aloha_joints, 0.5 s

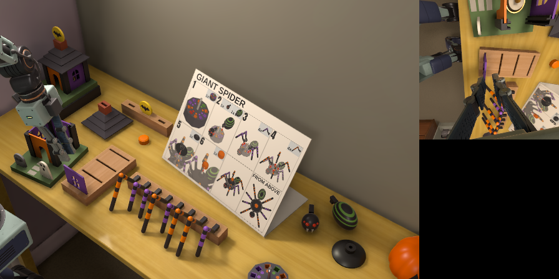R joints -37 0 -23 140 -24 42 107, 327 -2 155, 7 -26 -96, 97 26 0, 18. Torso joints 337. Base. Camera -306 -869 1131, 61 40 -68, 55 -84 0
[-0.651, 0.004, -0.399, 2.444, -0.416, 0.730, 1.876, 0.13, 0.337, 0.000, 0.000, 0.000]

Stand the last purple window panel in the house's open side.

[-0.610, 0.103, -0.430, 2.422, -0.350, 0.718, 2.089, 0.13, 0.337, 0.000, 0.000, 0.000]
